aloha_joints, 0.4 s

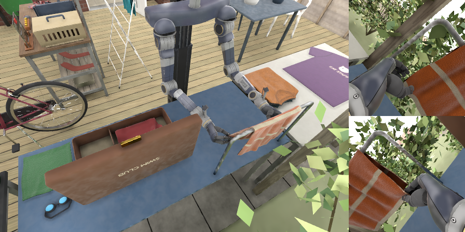R joints 5 21 -15 70 28 -1 67, 691 -108 963, 70 72 0, 72 -70 0, 0, tips 15 41 125, 21 52 126, 4 50 125, -12 47 122, -28 49 110. L joints 17 31 -27 62 49 0 54, 738 157 980, 72 -69 0, -69 -72 0, 36, tips 15 -21 124, 21 -72 126, 4 -72 126, -13 -73 122, -28 -75 109. Torso joints 595. Base. Camera 1014 -620 1806, -54 29 -79, 44 90 2
[0.289, 0.539, -0.469, 1.076, 0.859, 0.007, 0.944, 0.37, 0.015, -0.021, 0.124, 0.021, -0.072, 0.126, 0.004, -0.072, 0.126, -0.013, -0.073, 0.122, -0.028, -0.075, 0.109, 0.093, 0.359, -0.257, 1.230, 0.495, -0.009, 1.168, 0.00, 0.015, 0.041, 0.125, 0.021, 0.052, 0.126, 0.004, 0.050, 0.125, -0.012, 0.047, 0.122, -0.028, 0.049, 0.110, 0.595, 0.000, 0.000, 0.000]

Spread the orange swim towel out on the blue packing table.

[0.288, 0.540, -0.469, 1.074, 0.859, 0.008, 0.944, 0.37, 0.015, -0.022, 0.125, 0.021, -0.073, 0.126, 0.004, -0.072, 0.126, -0.013, -0.073, 0.122, -0.027, -0.075, 0.109, 0.108, 0.322, -0.263, 1.282, 0.494, -0.024, 1.163, 0.00, 0.021, 0.084, 0.098, 0.018, 0.025, 0.112, 0.005, 0.039, 0.119, -0.012, 0.048, 0.122, -0.028, 0.049, 0.110, 0.595, 0.000, 0.000, 0.000]
